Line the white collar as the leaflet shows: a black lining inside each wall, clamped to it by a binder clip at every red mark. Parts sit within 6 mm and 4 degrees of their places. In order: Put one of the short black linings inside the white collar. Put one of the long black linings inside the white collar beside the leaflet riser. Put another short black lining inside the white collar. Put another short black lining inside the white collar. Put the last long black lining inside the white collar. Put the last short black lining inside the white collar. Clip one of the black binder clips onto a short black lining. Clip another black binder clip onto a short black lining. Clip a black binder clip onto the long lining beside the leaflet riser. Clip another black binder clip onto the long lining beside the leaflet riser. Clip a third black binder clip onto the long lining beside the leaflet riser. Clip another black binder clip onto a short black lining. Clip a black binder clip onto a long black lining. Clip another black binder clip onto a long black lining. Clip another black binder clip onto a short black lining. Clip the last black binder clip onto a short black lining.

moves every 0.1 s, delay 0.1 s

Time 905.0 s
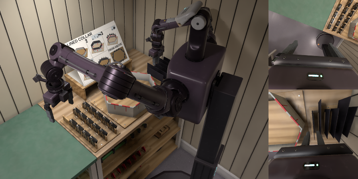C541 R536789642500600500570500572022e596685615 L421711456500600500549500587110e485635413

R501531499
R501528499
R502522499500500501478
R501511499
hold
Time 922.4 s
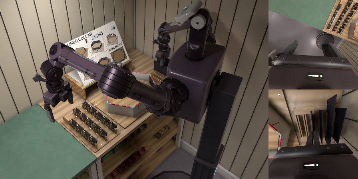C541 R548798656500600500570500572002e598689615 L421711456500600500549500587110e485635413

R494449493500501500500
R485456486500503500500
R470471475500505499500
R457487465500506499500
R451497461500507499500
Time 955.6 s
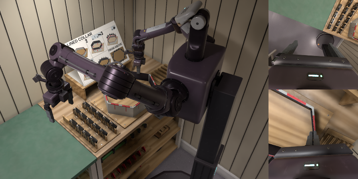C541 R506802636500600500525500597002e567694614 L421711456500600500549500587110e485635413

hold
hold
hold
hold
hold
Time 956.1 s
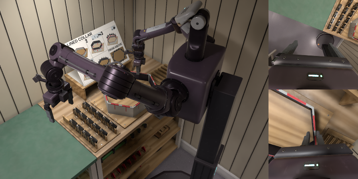C541 R506802636500600500525500597022e567694614 L421712456500600500549500587110e485635413

R501492498500501500538
R501479496500502500500
R500472485498508501500
R499474469495517502500
R498484453492526504500
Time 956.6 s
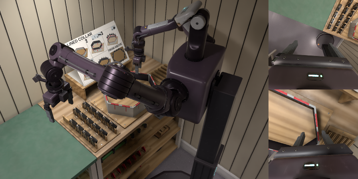C541 R505793631499600498534503594060e570691615 L421712456500600500549500587110e485635413

R497495443491532505500
R497502439491534506500
R496504440491534508500
R496503449493530508500e516507500
R497501463495522506500e508502500
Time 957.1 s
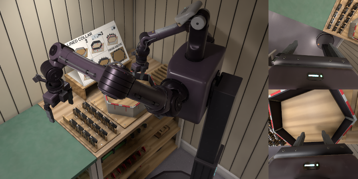C541 R503792600482598488579522557060e583695616 L421712456500600500549500587110e485635413

R498500478497513504500e504502500
R500500491499506502500
hold
R501500500
hold
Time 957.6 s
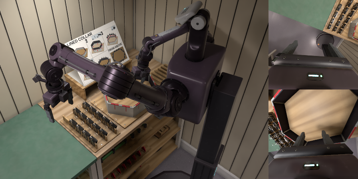C541 R502792592475596489587528541060e586695616 L421712456500600500549500587110e485635413

hold
hold
R501500500
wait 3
B502503504
B509512517
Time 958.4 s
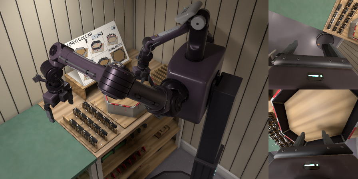C541 R502792592475596488587528541060e586696616 L421711455500600500549500587110e485635413

B517524533
B524535548
B529542559
B532546564
B532546563
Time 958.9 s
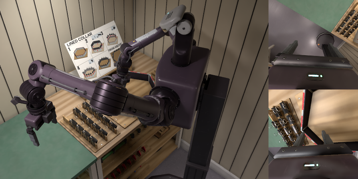C541 R466793570477596484579528555060e551696608 L409712421500600500534500594110e479635394

R506498501500500500500 B528541556
B522532545
R506499504 B514521530
B506509514
hold
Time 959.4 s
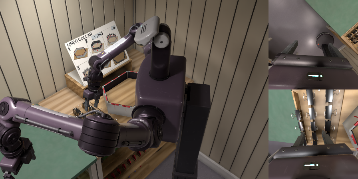C541 R434792539481596481568527568060e507695591 L403712382500600501517499598110e478635365

hold
hold
hold
hold
hold
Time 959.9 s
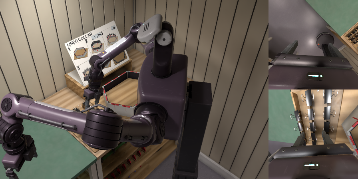C541 R434793541481596480568528568060e506696590 L404711385500600500517500598110e478635366

hold
hold
hold
R499510498
R497521494
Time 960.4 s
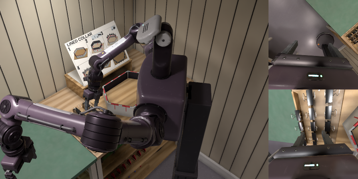C541 R434793540480596481568528568060e506696590 L404711384500600500517500598110e478635365

R496527492500499500500
R496527492
R497524493
R498519494500500501463
R500510497
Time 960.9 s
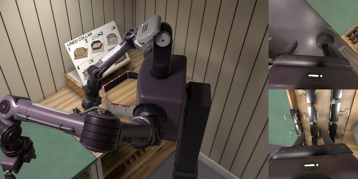C541 R431807536481596480567527569060e499702587 L403712384500600500517500598110e478635366

hold
hold
hold
hold
hold
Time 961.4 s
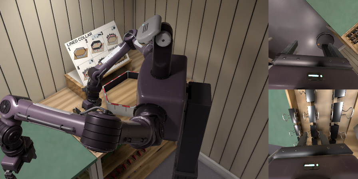C541 R431809535480596480567528569042e498703586 L404712384500600500517500598110e478635365

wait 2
R502500502
R503497502
R503484503
R503468502
R502455501
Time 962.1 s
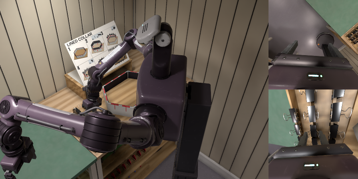C541 R432808536480596480567528568040e500702587 L403712384500600500517500598110e478635365

R504449503500499499500e507479506
R515456515502497498500
R527468529504495496500
R537482540506493495500
R542494547507492494500
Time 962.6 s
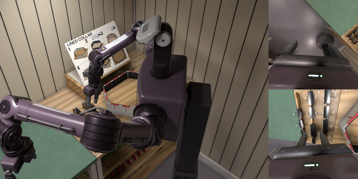C541 R438783543484597483565524572044e510692592 L404712384500600500517500598110e478635365

R544500549507492494500
R545501549507492494500
R545502549508492494500
R544502549508492495500
R543501549508492495500
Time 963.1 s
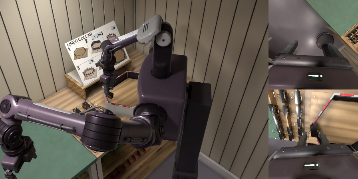C541 R462782570496600494555507583044e531689594 L404711384500600500517500598110e477635366

R543500549508492495500
R543500549509492496500
R543501549509492496500e533498493
R543501548509493496500e532499491
R543500548509493497500e531498490
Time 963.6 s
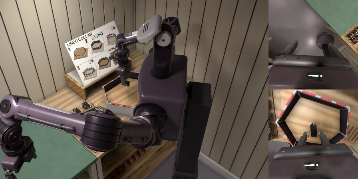C541 R486783597504599510541489591044e551687591 L404712384500600500517500598110e477635366

R542500549509492497500e528494488
R542501548509492497500e525493488
R537502541508493498500e521496490
R529505533506494498500
R517512520504497499500
